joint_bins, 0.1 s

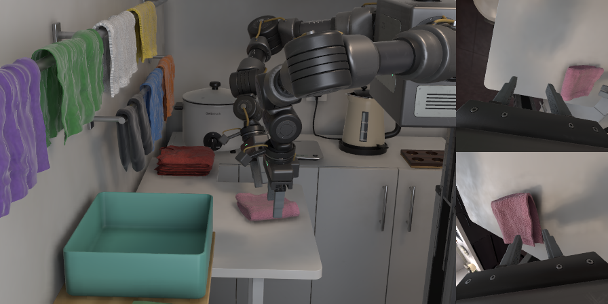R joints 84 27 -117 104 -37 7 -37, 430 -75 57, -19 49 -85, 31 -80 -52, 42. L joints 94 43 -115 126 -58 -10 -3, 411 225 112, 3 -21 -98, 14 -97 21, 60. Torso joints 841. Base. Camera 497 1540 645, 2 -95 -30, -100 -2 1

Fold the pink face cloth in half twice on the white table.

124 129 130 119 133 140 121 101 128 128 128 128 128 128 128 138 128 128 128 128
